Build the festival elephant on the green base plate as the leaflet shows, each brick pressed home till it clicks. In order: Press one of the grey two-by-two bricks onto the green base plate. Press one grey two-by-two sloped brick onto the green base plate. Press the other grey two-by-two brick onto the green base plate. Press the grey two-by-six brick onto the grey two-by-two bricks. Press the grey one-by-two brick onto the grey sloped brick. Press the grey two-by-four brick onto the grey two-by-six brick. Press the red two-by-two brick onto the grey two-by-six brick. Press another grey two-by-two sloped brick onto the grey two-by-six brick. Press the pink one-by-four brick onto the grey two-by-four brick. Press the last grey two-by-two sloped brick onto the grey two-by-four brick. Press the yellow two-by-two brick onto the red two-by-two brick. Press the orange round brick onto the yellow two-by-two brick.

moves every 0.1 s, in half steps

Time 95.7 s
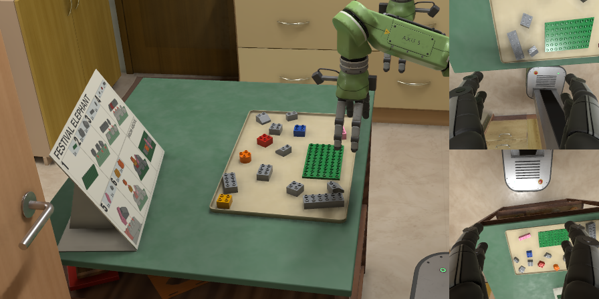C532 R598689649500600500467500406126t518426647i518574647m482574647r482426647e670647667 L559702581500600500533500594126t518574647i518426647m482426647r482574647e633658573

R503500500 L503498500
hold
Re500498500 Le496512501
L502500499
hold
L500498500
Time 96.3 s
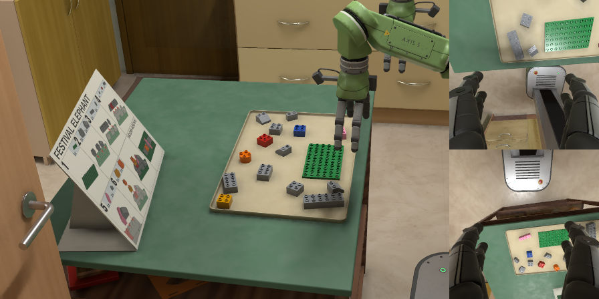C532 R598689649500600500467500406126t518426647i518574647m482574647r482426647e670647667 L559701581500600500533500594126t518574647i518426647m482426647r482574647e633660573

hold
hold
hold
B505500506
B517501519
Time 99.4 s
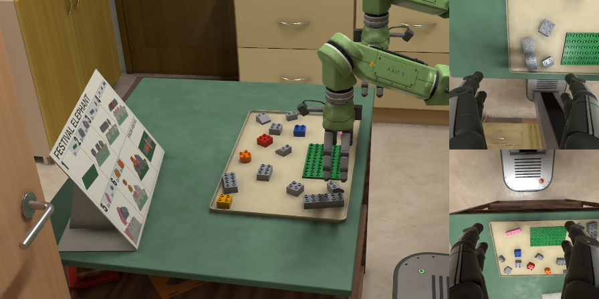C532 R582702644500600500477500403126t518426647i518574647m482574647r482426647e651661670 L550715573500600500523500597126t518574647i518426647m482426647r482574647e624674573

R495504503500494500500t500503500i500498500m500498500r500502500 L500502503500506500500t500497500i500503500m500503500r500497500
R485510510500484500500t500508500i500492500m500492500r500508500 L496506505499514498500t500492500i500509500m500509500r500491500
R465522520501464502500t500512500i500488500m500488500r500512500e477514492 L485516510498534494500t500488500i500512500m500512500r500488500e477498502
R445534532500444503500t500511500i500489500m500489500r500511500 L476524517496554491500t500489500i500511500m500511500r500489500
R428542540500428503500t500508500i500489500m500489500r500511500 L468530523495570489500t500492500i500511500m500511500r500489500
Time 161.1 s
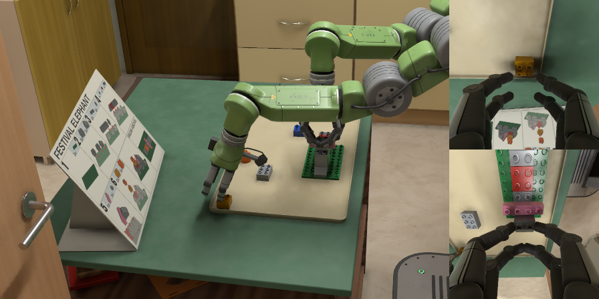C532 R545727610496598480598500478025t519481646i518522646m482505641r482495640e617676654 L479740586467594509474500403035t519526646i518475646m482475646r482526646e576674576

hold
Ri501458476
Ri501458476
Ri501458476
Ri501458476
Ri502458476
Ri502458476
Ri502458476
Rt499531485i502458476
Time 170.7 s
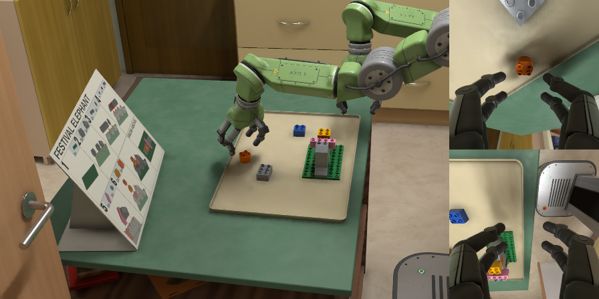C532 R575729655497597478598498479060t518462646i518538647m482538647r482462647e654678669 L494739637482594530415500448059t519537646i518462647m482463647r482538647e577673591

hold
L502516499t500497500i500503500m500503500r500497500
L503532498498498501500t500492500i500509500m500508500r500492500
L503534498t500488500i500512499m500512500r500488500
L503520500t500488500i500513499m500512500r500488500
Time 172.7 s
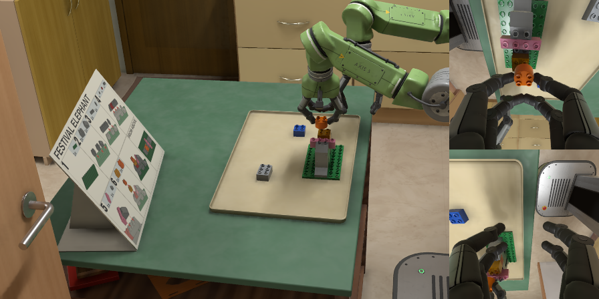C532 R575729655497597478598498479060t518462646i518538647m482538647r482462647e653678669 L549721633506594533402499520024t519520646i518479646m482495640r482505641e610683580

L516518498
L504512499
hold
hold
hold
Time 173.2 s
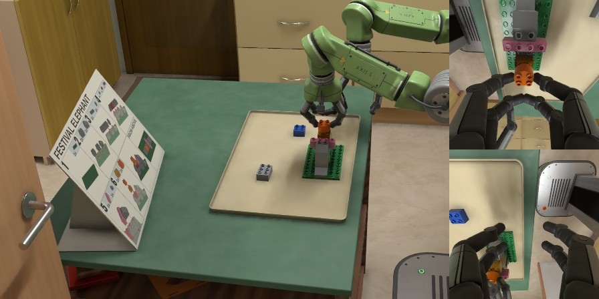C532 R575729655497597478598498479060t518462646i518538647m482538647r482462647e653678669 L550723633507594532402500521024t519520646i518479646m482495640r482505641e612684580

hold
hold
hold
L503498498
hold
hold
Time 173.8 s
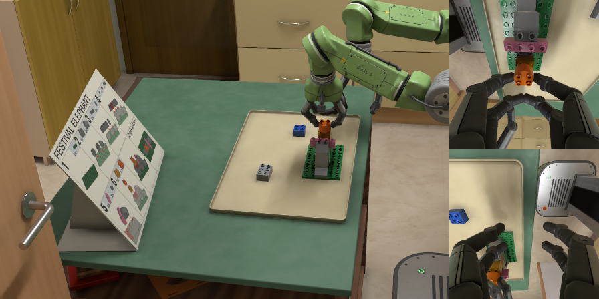C532 R575729655497597478598498479060t518462646i518538647m482538647r482462647e653678669 L550723633507594532402500521024t519520646i518479646m482495640r482505641e612684580

hold
L501502502501500502500
L500502503502500503500
L501502502
L502502499
L502504499
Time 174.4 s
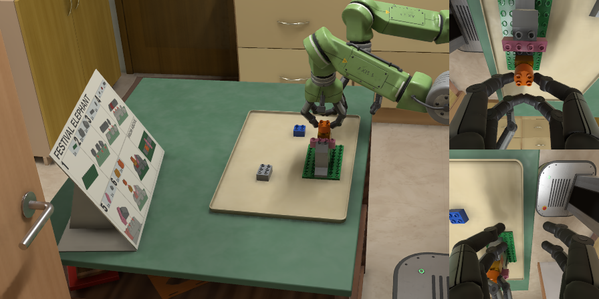C532 R575729655497597478598498479060t518462646i518538647m482538647r482462647e653678669 L550724633506594533402499521024t519520646i518479646m482495640r482505641e613684579

L502506499
L502510499
L502516499
L502524499
L502530499
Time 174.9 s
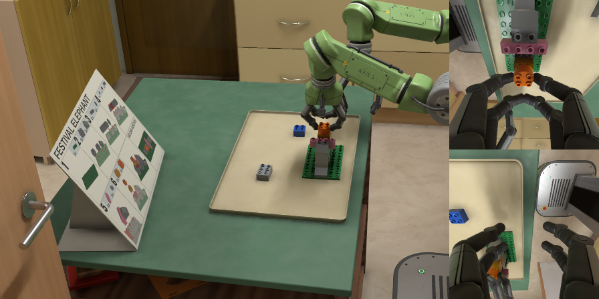C532 R575729655497597478598498479060t518462646i518538647m482538647r482462647e653678669 L549725633506594534402498521024t519519645i518478645m482495640r482505641e613685579

hold
L504526499
hold
hold
L503514498t500485494i500524492m500513494r500488494
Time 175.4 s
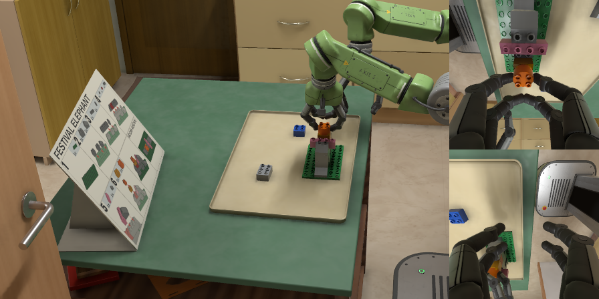C532 R576729655497597478598498479060t518462646i518538647m482538647r482462647e653678669 L549726633505594533402498521024t519518645i518478645m482495640r482505641e613685579

L503504498t500501500i500501500m500501500r500499500
L503500500i500499500m500499500r500501500
L503500500t500501500i500499500m500499500r500501500
L503498500t500501500i500499500m500499499r500501499
L503496498t500502500i500499500m500498500r500502500
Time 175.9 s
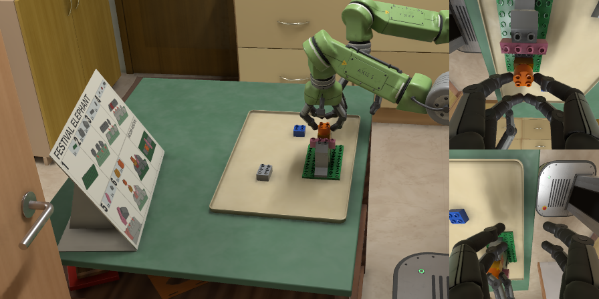C532 R575729655497597478598498479060t518462646i518538647m482538647r482462647e653678669 L549725633506594533402499521030t519521645i518476645m482493641r482507641e613685579

L502488499t500510501i500491501m500484503r500516503
L498480497t500518501i500485501m500476505r500524505
L481464487t500521501i500481501m500471505r500529505
L460452475t500514500m500477502r500523502
L433456462t500505500i500493500m500485501
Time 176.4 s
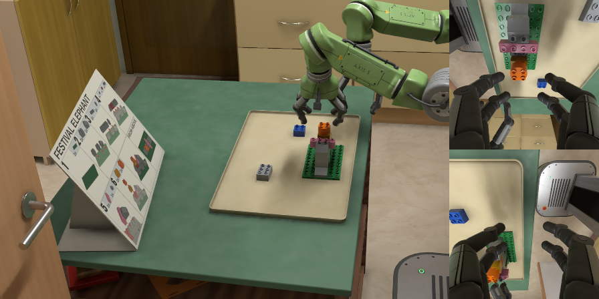C532 R575729655497597478598498479060t518462646i518538647m482538647r482462647e653678669 L546719631506594533402499521068t519542647i518458647m482465647r482535647e609682580

L415474450i500499500r500507500
L405488443
L405498443r500502500
L410512447r500501500
L422522453
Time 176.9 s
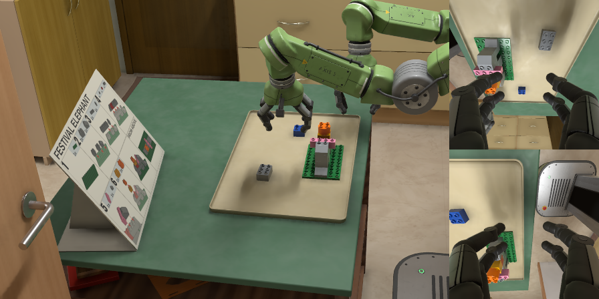C532 R575729655497597478598498479060t518462646i518538647m482538647r482462647e653678669 L522716617507594534402500521070t519543647i518457647m482458647r482542646e591677580

L447524467500500503500
L472518481
L493510493
hold
hold
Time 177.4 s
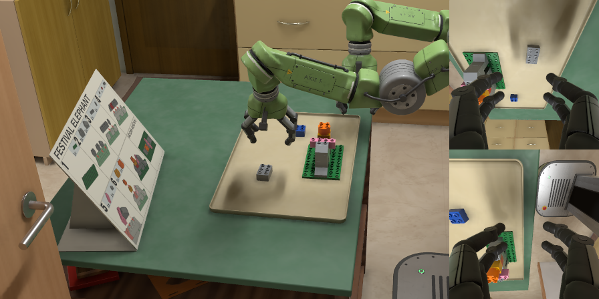C532 R575729655497597478598498479060t518462646i518538647m482538647r482462647e654678669 L514720612506594534402499521070t519543647i518457647m482458647r482542646e585676579

hold
hold
hold
hold
hold
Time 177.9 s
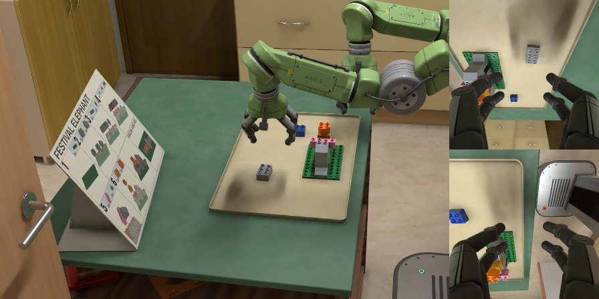C532 R575729655497597478598498479060t518462646i518538647m482538647r482462647e653678669 L514720612506594534402499521070t519543647i518457647m482458647r482542646e585676579

hold
hold
hold
hold
hold
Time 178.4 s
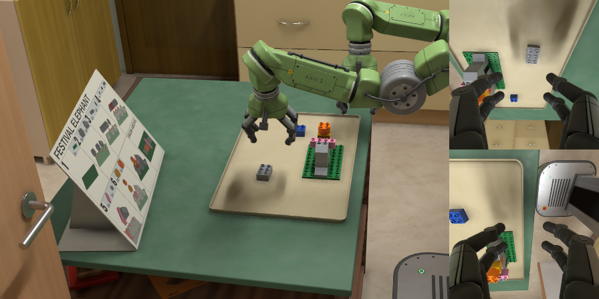C532 R575729655497597478598498479060t518462646i518538647m482538647r482462647e653678669 L514720613506594534402499521070t519543647i518457647m482458647r482542646e585676579

done
